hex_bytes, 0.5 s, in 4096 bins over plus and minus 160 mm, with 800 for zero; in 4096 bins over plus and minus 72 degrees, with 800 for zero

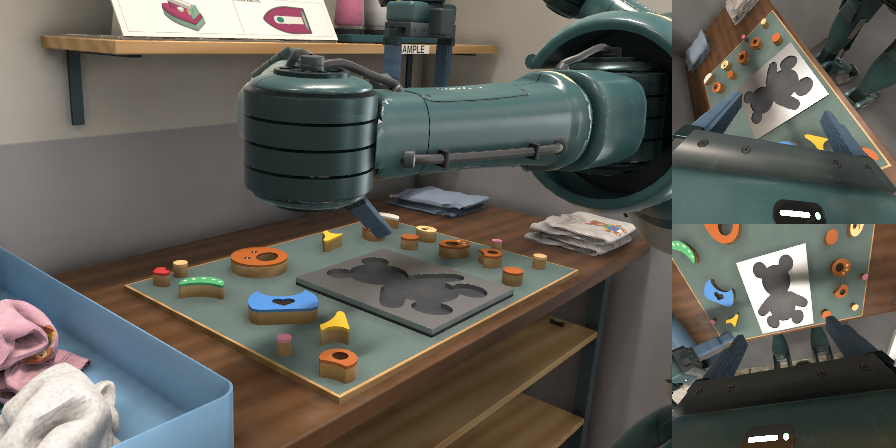R 123 78 1011, 0 100 0, 68 0 73, 110. L 57 200 843, 52 69 50, 9 54 -84, 110. Base. Camera 401, 1 28 96, 100 -3 0

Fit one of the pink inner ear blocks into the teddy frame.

80080080080080080000056AABC7185326D1ABC000800800800
